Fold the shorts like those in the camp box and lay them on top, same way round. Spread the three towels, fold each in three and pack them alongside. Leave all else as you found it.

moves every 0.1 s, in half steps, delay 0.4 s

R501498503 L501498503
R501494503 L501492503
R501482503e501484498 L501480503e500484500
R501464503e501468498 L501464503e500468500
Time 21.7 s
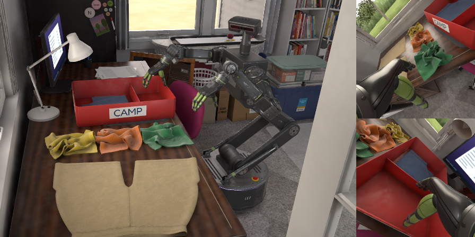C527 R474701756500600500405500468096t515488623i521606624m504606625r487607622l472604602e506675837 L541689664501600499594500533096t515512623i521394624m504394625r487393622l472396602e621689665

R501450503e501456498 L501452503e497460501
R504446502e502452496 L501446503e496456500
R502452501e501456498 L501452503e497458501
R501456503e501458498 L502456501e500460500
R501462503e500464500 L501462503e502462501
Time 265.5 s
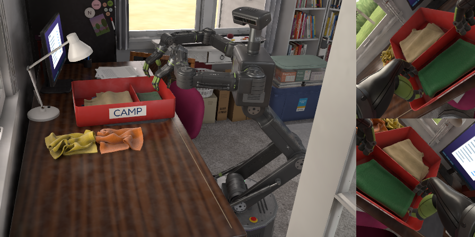C527 R470690783504600502407505463045t515517624i521577625m504577625r487577622l472579609e554643831 L485690733505600501598495520044t515483624i521424625m504423625r488423622l472420609e515648661

hold
hold
B499506499
B499516496
B498528494
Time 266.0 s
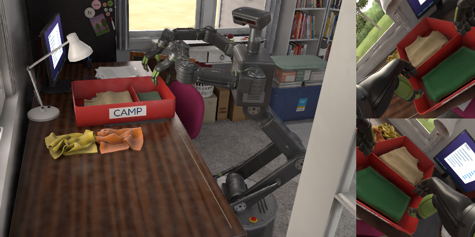C527 R468686783500600500407500463045t515517624i521577625m504577625r487577622l472579609e555642831 L483686732500600500598500520044t515483624i521424625m504423625r488423622l472420609e516645661

B497538492
L502496490 B496547490
B496555488
B495561487
B495564486
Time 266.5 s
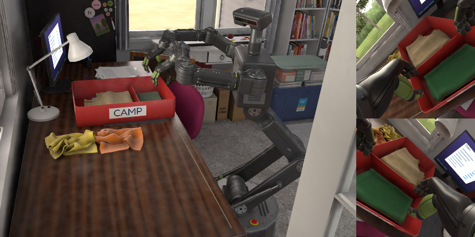C527 R470686777501600500407500465045t515517624i521577625m504577625r487577622l472579609e556642825 L484686726500600500598500519044t515483624i521424625m504423625r488423622l472420609e515645655

B495566486
B495566486
B495565486
B495560487
B495554488
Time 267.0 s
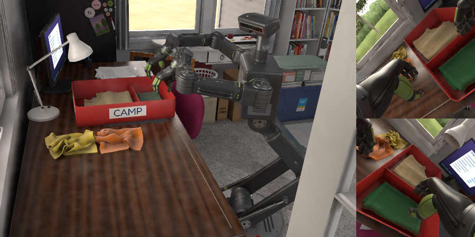C527 R476685748500600500405500469045t515517624i521577625m504577625r487577622l472579609e565642791 L487686697500600500599500514045t515483624i521424625m504423625r488423622l472420609e515645623

B496546490
B497537492
B498527494
B499516496
B500506499
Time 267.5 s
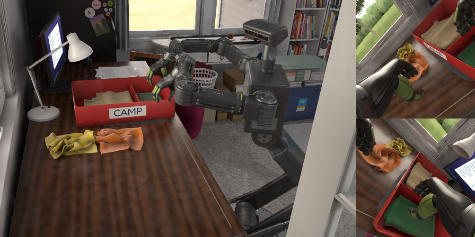C527 R480685722500600500403501474045t515517624i521577625m504577625r487577622l472579609e571642761 L489686671500600501600500509045t515483624i521424625m504423625r488423622l472420609e513645597

hold
hold
hold
hold
hold
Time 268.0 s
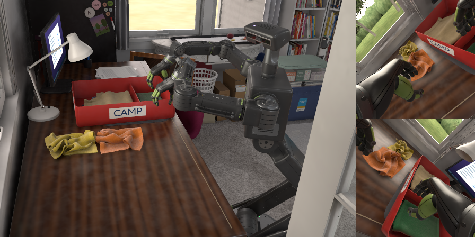C527 R480686716501600500403501475045t515517624i521577625m504577625r487577622l472579609e572642754 L489686665500600501600500508045t515483624i521424625m504423625r488423622l472420609e512645590

hold
hold
hold
R500498485500504500500 L506494483500504500500
R498498471500510500500 L508492464500508500500
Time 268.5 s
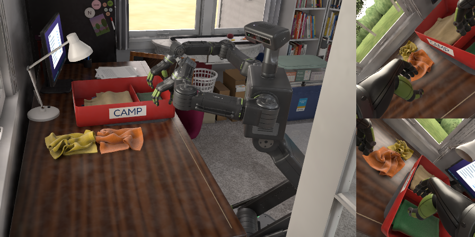C527 R480686716500600500403500475045t515517624i521577625m504577625r487577622l472579609e572642754 L489686665500600501600500508045t515483624i521424625m504423625r488423622l472420609e512645590

R497496454501516503500 L511488443502514501500
R496498443501522503500 L513486429501518503500
R493502430500528500500 L515484415499524502500
R491504421500532500500 L516482404500528500500e505496390
R489508415501534503500 L516484399500530500500e514498379
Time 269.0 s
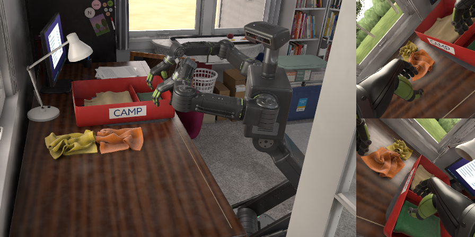C527 R479686713500600500402500480045t515517624i521577625m504577625r487577622l472579609e571641753 L490685660500600500600500504045t515483624i521424625m504423625r488423622l472420609e511645586

R488508417501534503500 L515486401499530502500e524502381
R486510421499534502500e434484443 L514488403499530502500
R485512423499534502500e435484437 L513490407499528502500
R485512423499534502500 L509492409499528502500
R484516424499536502500 L507496413500530500500
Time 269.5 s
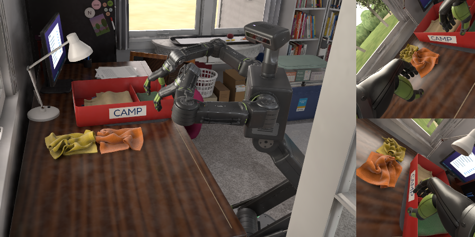C527 R476687693499600501400499507045t515517624i521577625m504577625r487577622l472579609e559638746 L493681636498600501598502480045t515483624i521424625m504423625r488423622l472420609e511645558

R481518427499534502500 L506496417502530501500
R480522429500534500500 L504500420500530500500
R479526431500534500500 L503502422500532500500
R480534433500534500500e453518401 L500502425500532500500
R479538435500534500500e461518398 L499504427500532500500
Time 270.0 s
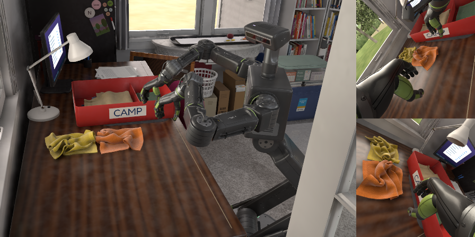C527 R471692671497600501409497541045t515517624i521577625m504577625r487577622l472579609e538636724 L496680609496600502587504451045t515483624i521424625m504423625r488423622l472420609e528649522

R477542436500534500500 L498506428500532500500
R477546436500534500500 L495508429499532502500
R475548440499532502500e482558392 L493510435499530502500
R478544448499528502500e492564404 L495510445498526499500
R484538459499524502500e500562414 L496508456500522500500
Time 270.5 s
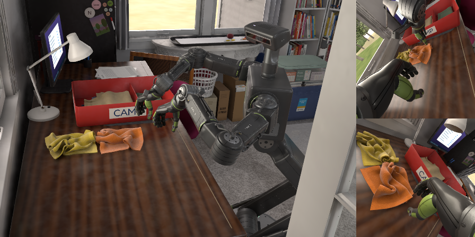C527 R465700654498600502425498566045t515517624i521577625m504577625r487577622l472579609e528640703 L496681591498600503571504430045t515483624i521424625m504423625r488423622l472420609e544652508

R488528473499518502500 L496506470499518502500e517496492
R491520482500514500500 L498504481499512502500
R495508491 L500502491
R501504498 L502502496498502499500
hold
